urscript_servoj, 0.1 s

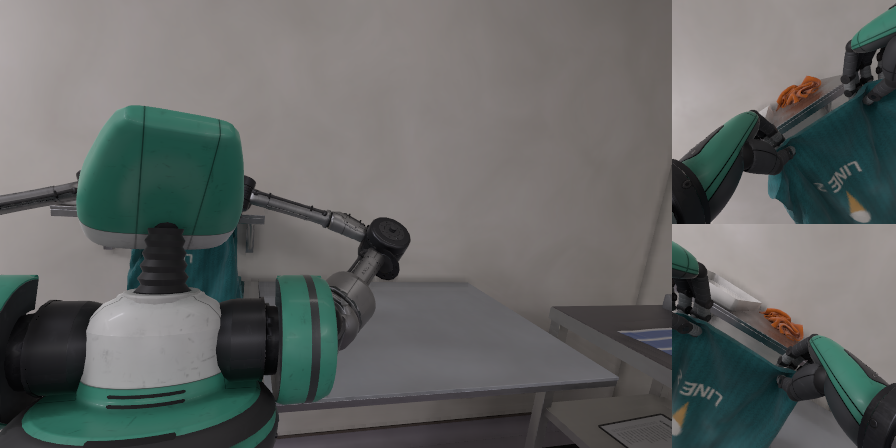R joints 130 46 -81 122 55 -78 79, 540 -52 1151, 53 17 -83, 84 3 54, 2, tips 13 43 123, 25 58 126, 4 63 127, -12 57 120, -28 54 109. L joints 137 60 -89 126 60 -63 70, 539 104 1150, 54 -20 -82, -82 13 -56, 0, tips 23 -46 122, 15 -61 126, 3 -54 125, -12 -49 122, -28 -52 109. Torso joints 158. Base. Camera -453 -102 1354, 95 -26 -19, -24 -97 9
servoj([2.2680, 0.8056, -1.4127, 2.1333, 0.9582, -1.3577, 1.3810]) # right
rq_move(248) # right
set_thumb([0.013, 0.043, 0.123]) # right
set_index([0.025, 0.058, 0.126]) # right
set_middle([0.004, 0.063, 0.127]) # right
set_ring([-0.012, 0.057, 0.120]) # right
set_little([-0.028, 0.054, 0.109]) # right
servoj([2.3833, 1.0502, -1.5490, 2.2062, 1.0492, -1.1070, 1.2149]) # left
rq_move(255) # left
set_thumb([0.023, -0.046, 0.122]) # left
set_index([0.015, -0.061, 0.126]) # left
set_middle([0.003, -0.054, 0.125]) # left
set_ring([-0.012, -0.049, 0.122]) # left
set_little([-0.028, -0.052, 0.109]) # left
set_torso([0.158])
set_base([0.000, 0.000, 0.0000])

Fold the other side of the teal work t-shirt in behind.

servoj([2.3275, 0.7131, -1.3518, 1.9808, 1.1551, -1.4229, 1.2923]) # right
rq_move(255) # right
set_thumb([0.019, 0.071, 0.109]) # right
set_index([0.020, 0.039, 0.118]) # right
set_middle([0.004, 0.050, 0.121]) # right
set_ring([-0.012, 0.057, 0.121]) # right
set_little([-0.027, 0.054, 0.109]) # right
servoj([2.4619, 1.0174, -1.5094, 2.0770, 1.2939, -1.1930, 1.0910]) # left
set_thumb([0.020, -0.071, 0.108]) # left
set_index([0.019, -0.037, 0.117]) # left
set_middle([0.004, -0.046, 0.121]) # left
set_torso([0.159])
